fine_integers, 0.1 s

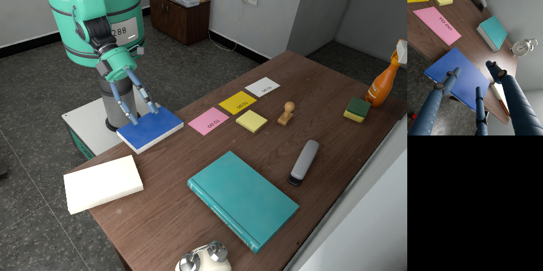R 552 -173 71, 79 0 -61, 61 0 79, 74. Camera 1091 -500 606, -48 51 -71, 70 71 5
55162,-17328,7067,16753,16804,8196,7361

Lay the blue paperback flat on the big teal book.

50193,-17263,6737,16815,16720,8154,7055
